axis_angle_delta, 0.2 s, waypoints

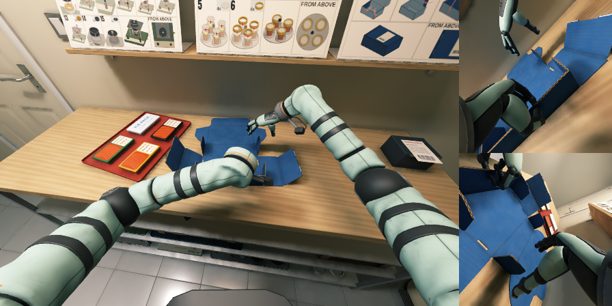R 646 -128 104, 31 -1 -95, 12 99 3, 80, tips 13 -7 104, 17 86 105, 3 86 106. L 471 -36 53, 0 -1 -100, -100 3 0, 0, tips 14 -32 89, 17 -44 89, 5 -38 53. Base. Head 0 39. Camera 143 -1 512, 70 -1 -72, -1 -100 0

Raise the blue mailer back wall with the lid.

right position: 0.2 0.0 -0.4; gripper: 7.7; thumb: 0.0 0.4 0.1; index: 0.0 -0.2 0.1; middle: 0.0 0.0 0.0
left position: 0.0 0.0 -0.4; rotation: 0.36 0.91 -0.21 0.3; thumb: 0.2 -1.4 -0.7; index: 0.2 0.9 -0.5; middle: 0.0 0.0 -0.1
base: 0.0 0.0 0.0
head: 0.0 0.1
